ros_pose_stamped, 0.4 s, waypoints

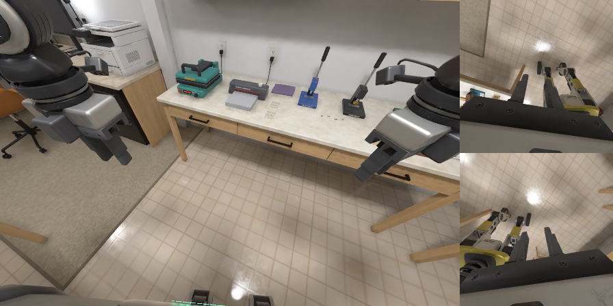R 303 -238 310, 0 0 -100, 43 -90 0, 33. L 303 243 311, 0 0 -100, -17 -98 0, 33. Base. Head 4 48. Camera 118 5 541, 67 5 -74, 7 -100 0
right_pose: {position: {x: 0.3025, y: -0.2383, z: 0.3100}, orientation: {x: -0.976, y: -0.220, z: 0.000, w: 0.001}}
right_gripper: {position: 0.0330}
left_pose: {position: {x: 0.3029, y: 0.2428, z: 0.3105}, orientation: {x: -0.996, y: 0.087, z: 0.001, w: 0.000}}
left_gripper: {position: 0.0330}
base: {forward: 0.0000, left: 0.0000, turn_left: 0.000}
head: {pan: 0.071, tilt: 0.837}

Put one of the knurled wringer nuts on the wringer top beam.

right_pose: {position: {x: 0.3030, y: -0.2381, z: 0.3099}, orientation: {x: -0.976, y: -0.219, z: 0.000, w: 0.001}}
left_pose: {position: {x: 0.3034, y: 0.2430, z: 0.3102}, orientation: {x: -0.996, y: 0.087, z: 0.001, w: 0.000}}
base: {forward: 0.1092, left: 0.0095, turn_left: 0.178}
